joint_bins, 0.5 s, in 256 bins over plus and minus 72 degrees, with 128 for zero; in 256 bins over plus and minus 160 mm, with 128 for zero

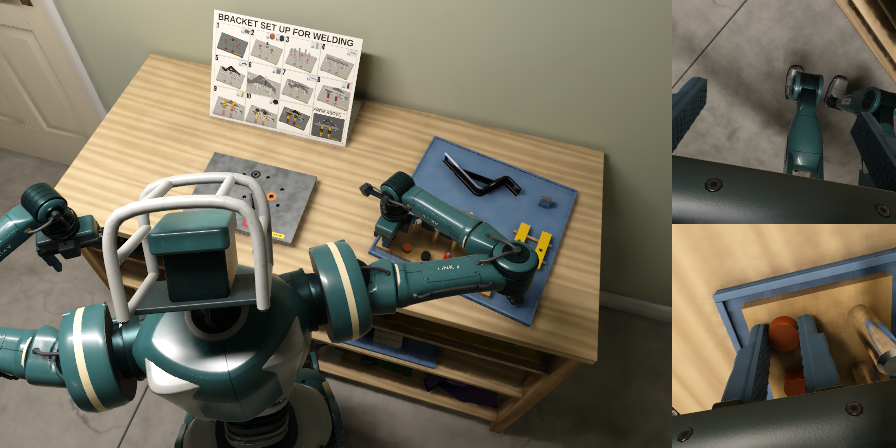R joints 84 103 -96 130 -97 80 -17, 273 -417 36, 0 0 -100, 71 -70 0, 22. L joints 100 69 -87 127 -80 98 -121, 347 270 156, 0 0 -100, 0 -100 0, 110. Torso joints 372. Base. Camera -363 -70 1200, 52 -17 -84, -29 -96 1

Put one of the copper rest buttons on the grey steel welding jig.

130 129 134 129 133 135 127 0 128 128 128 128 128 128 128 255 128 128 128 128
